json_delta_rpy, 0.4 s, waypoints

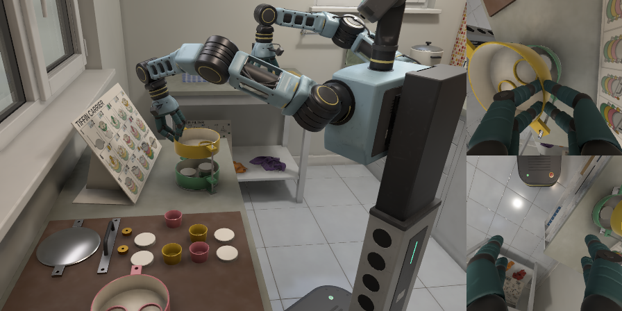R 473 48 302, 0 0 -100, 0 100 0, 112, tips 19 -66 131, 19 66 131, -19 66 131, -19 -66 131. L 504 396 160, -25 -20 -95, 71 62 -32, 0, tips 19 5 130, 19 -7 131, -19 -7 131, -19 5 129. Base. Camera -470 960 636, 69 -58 -44, -63 -77 2

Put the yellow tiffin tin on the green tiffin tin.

{"right": {"position": {"x": -0.1, "y": -0.5, "z": -0.1}, "rotation": {"roll": 0.1, "pitch": 0.0, "yaw": 0.0}}, "left": {"position": {"x": 0.0, "y": 0.0, "z": -45.0}, "rotation": {"roll": -0.2, "pitch": 0.2, "yaw": 0.0}, "thumb": {"thumb_x": -1.0, "thumb_y": -15.7, "thumb_z": -6.9}, "index": {"index_x": 1.0, "index_y": 39.7, "index_z": -37.7}, "middle": {"middle_x": 1.0, "middle_y": 40.0, "middle_z": -38.4}, "ring": {"ring_x": 1.0, "ring_y": -23.3, "ring_z": -13.0}}, "base": {"forward": 0.3, "left": 0.1, "turn_left": 0.0}}
